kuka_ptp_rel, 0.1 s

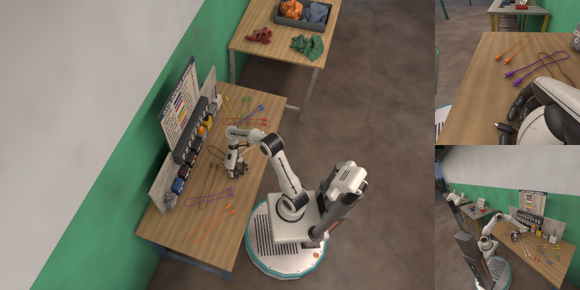R joints 56 34 103 -129 -93 104, 322 -274 1, -45 24 -86, 66 74 -14, 13, tips 25 42 154, 25 91 155, 9 62 106, -14 57 94, -31 55 85. Torso joints 467. Base. Camera 426 547 1819, 2 -50 -87, -100 5 -5

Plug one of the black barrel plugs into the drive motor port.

GRIP(7.7)
SET_thumb({thumb_x 0.5, thumb_y 1.0, thumb_z 0.0})
SET_index({index_x 0.5, index_y -1.6, index_z 0.0})
